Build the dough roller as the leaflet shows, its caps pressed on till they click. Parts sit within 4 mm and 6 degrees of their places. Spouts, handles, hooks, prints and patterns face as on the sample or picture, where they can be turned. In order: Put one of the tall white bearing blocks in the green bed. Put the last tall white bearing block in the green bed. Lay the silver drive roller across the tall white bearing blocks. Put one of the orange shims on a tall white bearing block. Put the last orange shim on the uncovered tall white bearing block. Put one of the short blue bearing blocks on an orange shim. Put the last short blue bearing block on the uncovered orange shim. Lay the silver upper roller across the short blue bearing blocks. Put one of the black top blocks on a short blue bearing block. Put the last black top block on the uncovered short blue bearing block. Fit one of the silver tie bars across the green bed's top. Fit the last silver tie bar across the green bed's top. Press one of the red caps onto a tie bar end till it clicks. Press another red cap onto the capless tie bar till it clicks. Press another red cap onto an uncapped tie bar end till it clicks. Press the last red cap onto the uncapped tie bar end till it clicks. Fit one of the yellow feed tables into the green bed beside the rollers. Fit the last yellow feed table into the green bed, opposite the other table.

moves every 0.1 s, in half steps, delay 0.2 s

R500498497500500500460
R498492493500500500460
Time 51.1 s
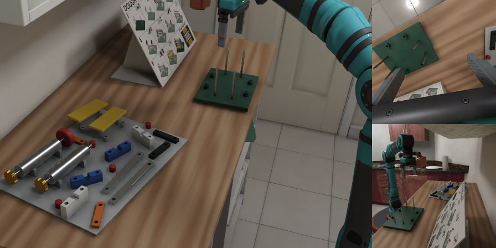C534 R541644574500600500450500413110

R492486488500500500460
R475486471500502500460
R454494453500504500461
R430508434500508500500
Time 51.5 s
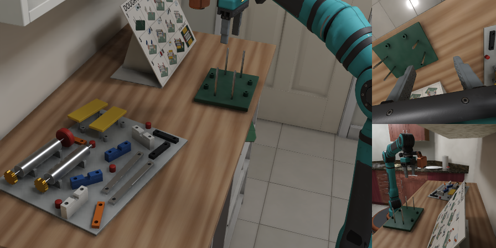C534 R540643573500600500450500413045

R418520420500510500500
R413530415501512501500
R411538414501514501500
R411542414500514500500
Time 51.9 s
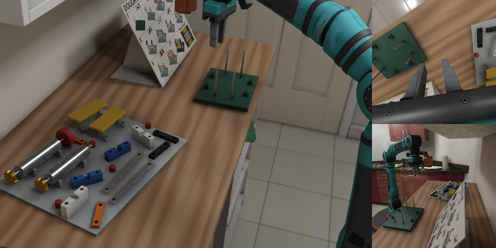C534 R527646561501600500445500416027

R413546415499514501500
R414550416499514501500
R415552418500514503500
R415556418499514501500
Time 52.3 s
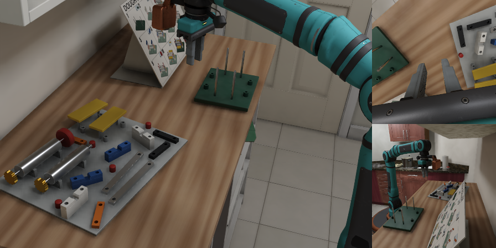C534 R513653548501600500439501420027

R416558420499514501500
R417562422499514501500
R420566424500514500500
R429570430500512500500
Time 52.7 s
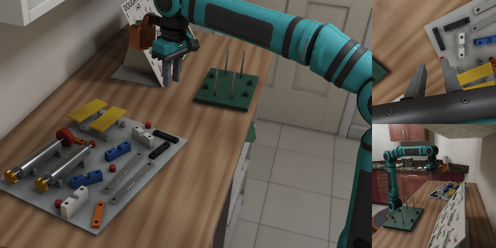C534 R498663534500600500433500426027

R439574439499510501500
R457564455499508501500
R475548474
R490528488
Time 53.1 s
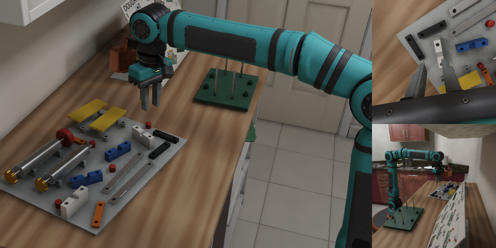C534 R486676523501600500428501431027

R498514496
R501504499
hold
hold
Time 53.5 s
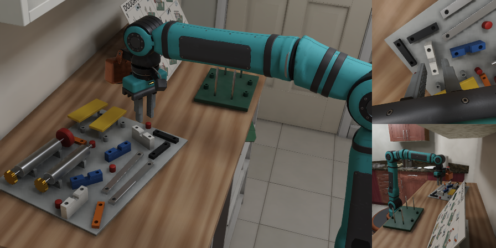C534 R483681521500600500427500432027

hold
hold
R503496497
hold
hold
R503496500
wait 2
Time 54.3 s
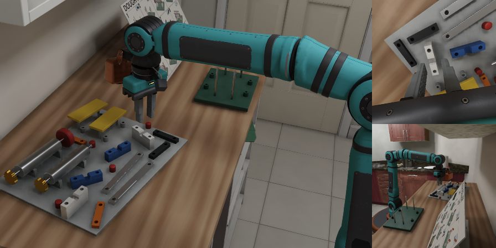C534 R483681521500600500427500432027

R501500499
R503508500
R504520501
R507538504
R509552505501500501500
R510552504
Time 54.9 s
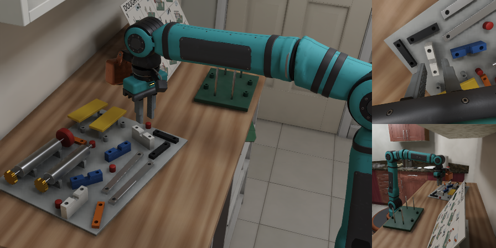C534 R484683521500600500427500432027

R510540504
R507520501
hold
hold
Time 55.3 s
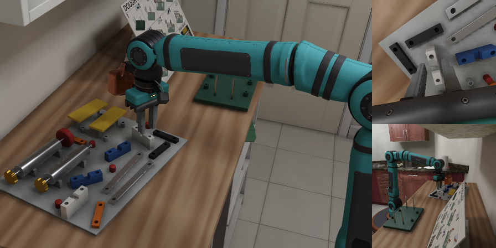C534 R485692522500600500427500432027

hold
R500506500
R500516500
R501522501
R503522500
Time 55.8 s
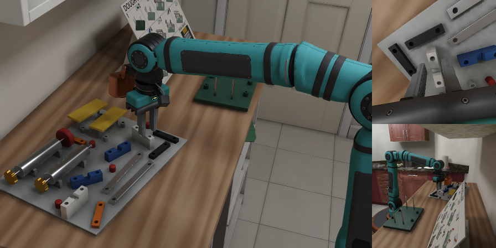C534 R485693522500600500427500432027

R503518500
R501512499
R501508499
R501504499500498500473
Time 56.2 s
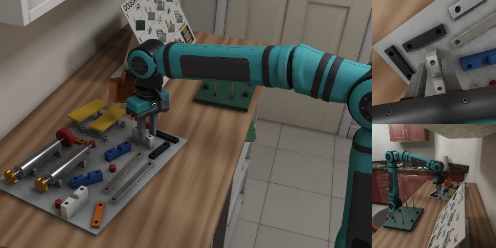C534 R485697522500600500427500432027

hold
hold
hold
hold
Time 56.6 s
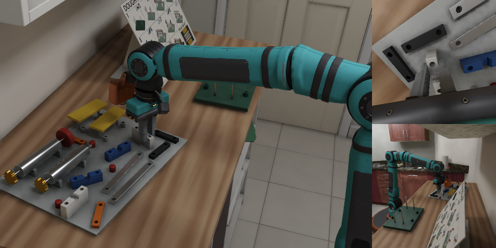C534 R485698522500600500427500431016

hold
R503488500
R504478504
R515458513500498500500
R528442528500496500500
R548432549500490500500
R565430565500484500500
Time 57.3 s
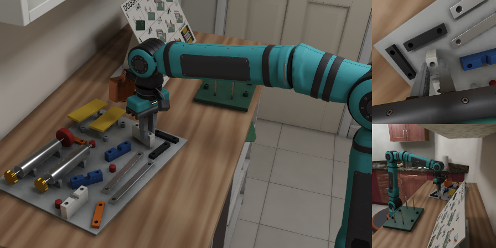C534 R486695523500600500427500431016

R577434579500478500500
R583440584500478500500
R583448587501476499500
R585454588501478499500
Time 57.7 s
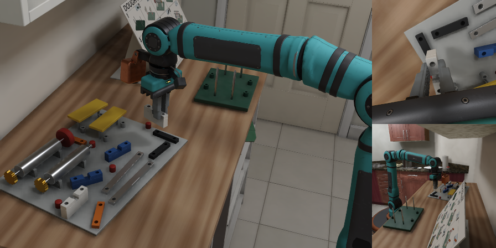C534 R495684532500600500433500425016

R586458589501478499500
R586458589500478500500
R588462591501478501500
R588464591501476499500
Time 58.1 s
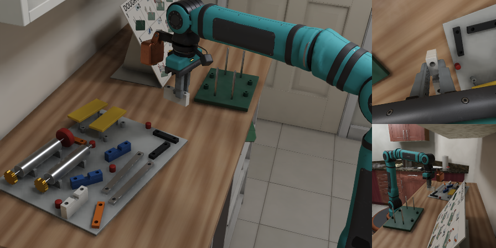C534 R510676548500600500444500417016

R588468591501476499500
R588470591501476499500
R588474591501478499500
R588478591501478499500
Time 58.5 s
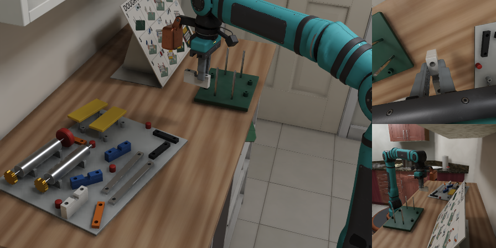C534 R525670564500600500456500410016

R582484585501482499500
R574492576501486499500
R553500554
R534506534
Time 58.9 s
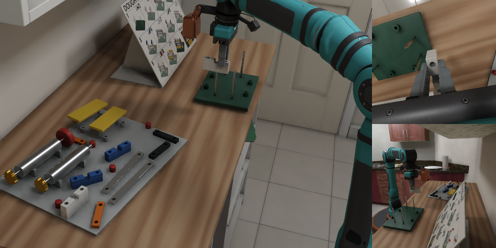C534 R541666581500600500470500405016

R518506513
R507502504
hold
hold
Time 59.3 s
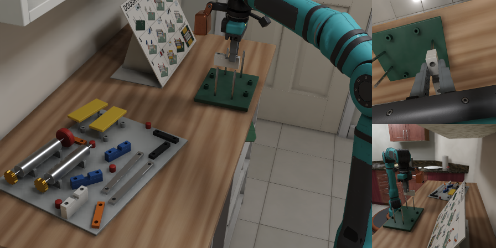C534 R547667588500600500472500404016

hold
hold
hold
R500496494
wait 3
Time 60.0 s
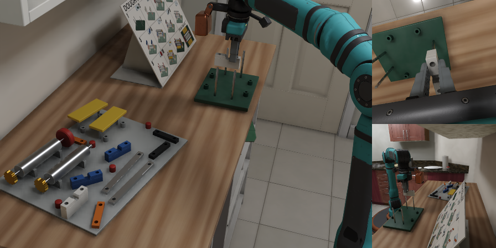C534 R547667588500600500471500404016

hold
R500504497
R501510499
R501516499
R503522497
R501534496
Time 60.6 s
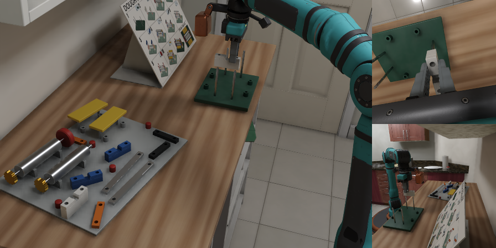C534 R547668588500600500471500404016

R500550497
R500566497
R500576497
R500578497
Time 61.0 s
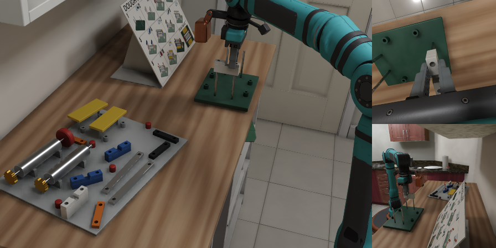C534 R547674587500600500471500404016

R500574497
R500560497
R501546499
R501528496
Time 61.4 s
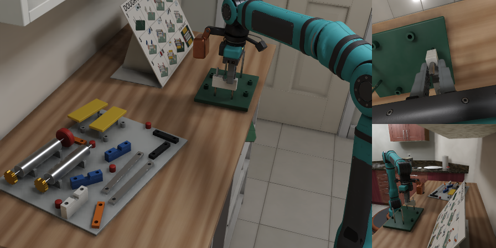C534 R547688587500600500471500404016

R501516499501500501510
R500508497501500501506
R501502499
hold
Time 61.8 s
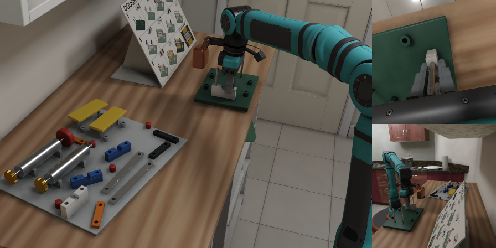C534 R547694587500600500471500404019

hold
R500496497
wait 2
R500484497500500500540
R503466497500500500540
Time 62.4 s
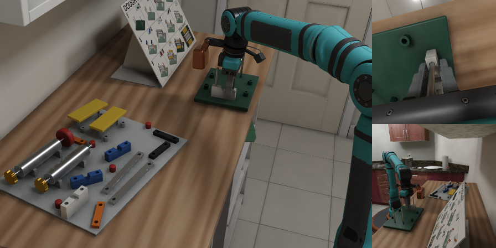C534 R547695588500600501471501404022

R503432497500500500540
R501408496500500500540
R498394496500500500522
R495402490
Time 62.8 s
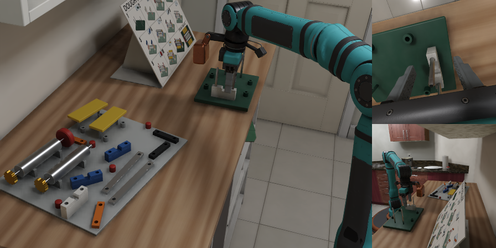C534 R547686587500600501471501404087

R480420471
R462440447
R441458416
R427472399500502500500
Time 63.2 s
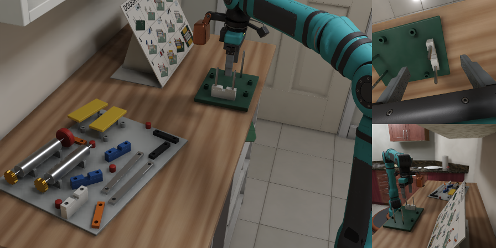C534 R545673585500600500471500404088

R418484388500504500500
R415490385499506501500
R415498385499506501500
R415500385499506501500
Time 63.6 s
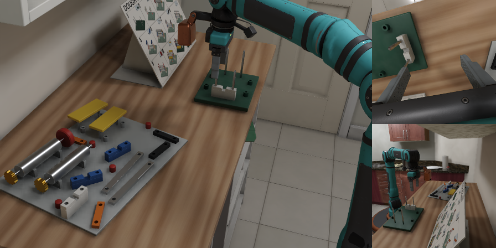C534 R533668568500600501470501405088

R415502385
R415506385499506501500
R415508385
R415508385499506501500
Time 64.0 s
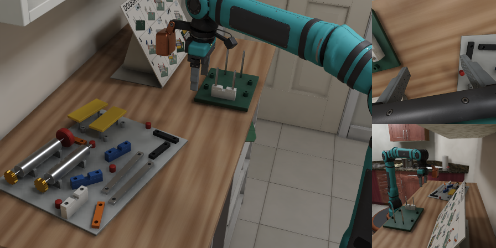C534 R516669547500600501467501406088

R417510386
R416512388499506501500
R417516386499506501500
R415516385499506501500
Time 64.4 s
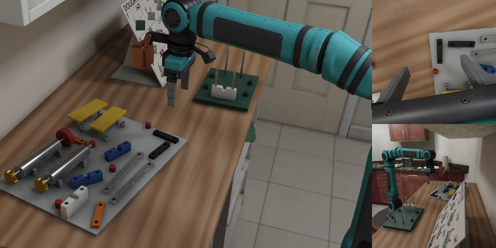C534 R503670530500600501464501407088

R417516386499506501500
R416518388
R416520388499506501500
R416522388
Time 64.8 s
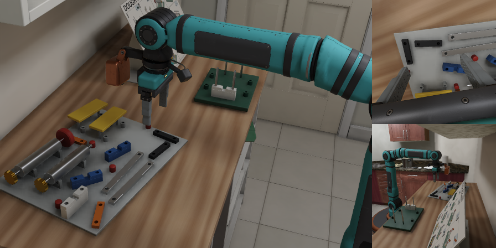C534 R489673511500600501461501408088

R416524388500506500500
R417524389
R417528389499506501500
R417528389499506501500
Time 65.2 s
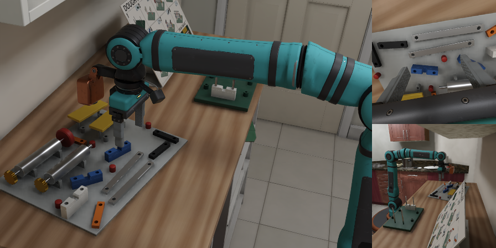C534 R472678489500600501458501409088

R418532391499506501500
R419538393
R425544402499504501500
R434546412
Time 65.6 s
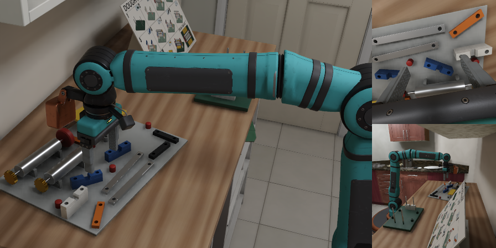C534 R458683470500600501455501411088

R455542437
R473534462
R489520485
hold
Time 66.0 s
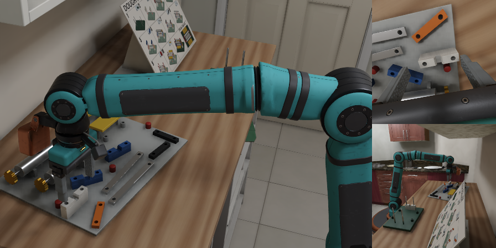C534 R448690458500600501454501411088

hold
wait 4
R504498504
hold
hold
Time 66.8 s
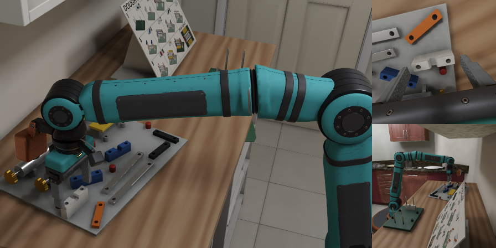C534 R447692457500600500454500411088

hold
R501506501
R501514501
R501520501
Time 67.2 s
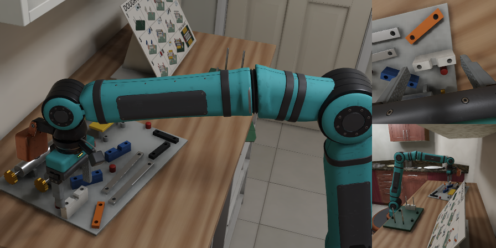C534 R447693458500600500454500411088

R501520501
R503516500
R503512500
R503508500
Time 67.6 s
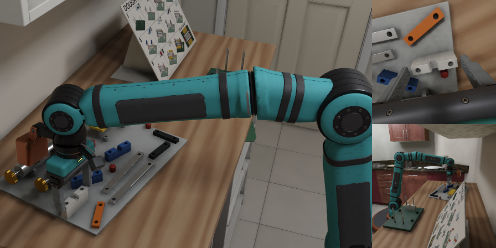C534 R447696458500600500454500411088

R501504501500500500460
R501500501500500500460
R501496501500500500460
R503496500500500500490
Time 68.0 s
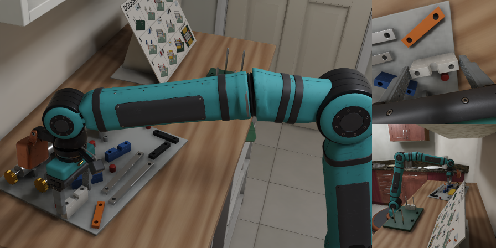C534 R447698458500600500454500411078

R503496500500500500490
R503496500500500500490
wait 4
R504488504
R508476510
R521460530500504500500
R535448554500506500500
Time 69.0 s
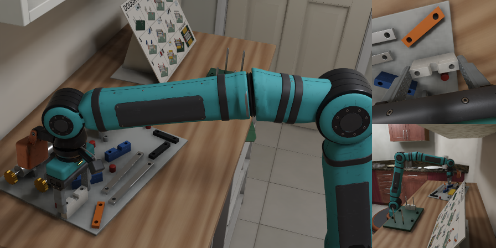C534 R447697458500600500454500411078

R553444581500512500500
R564444599500516500500
R572452611500522500500
R575456614500526500500
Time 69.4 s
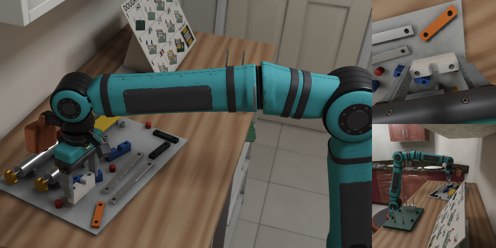C534 R453689467500600500450500413078

R575460617500530500500
R576462615500530500500
R575466617501530499500
R575468617501530499500
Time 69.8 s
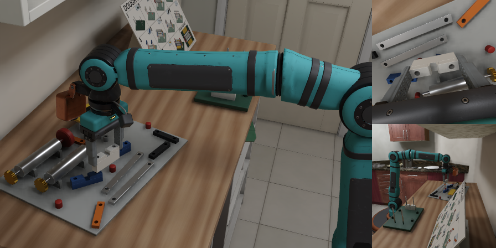C534 R464683484500600499439499421078

R576470618501530499500
R576470618503530500500
R576472618503530500500
R576472618503532500500
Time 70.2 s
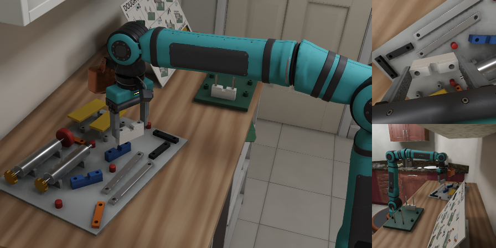C534 R478677507500600499424499435078

R575474620501532499500
R575476620501530499500
R573478618501530499500
R575478617501530499500
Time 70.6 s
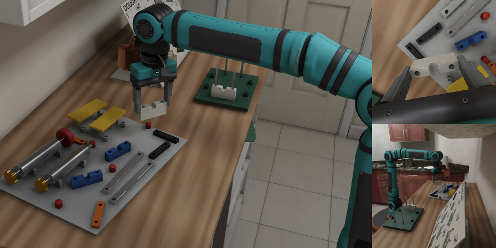C534 R491672527500600500413499450078

R576478618500530500500
R576478618500530500500
R575480620501530499500
R575480620501530499500
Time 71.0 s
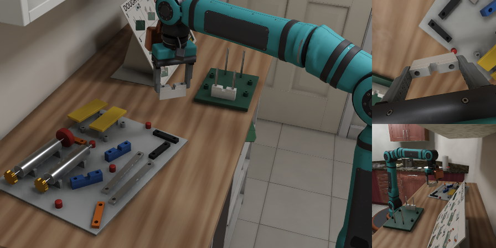C534 R504669547499600499406499466078

R575484620501530499500
R576484618501532499500
R576484618501532499500
R575484617501530499500
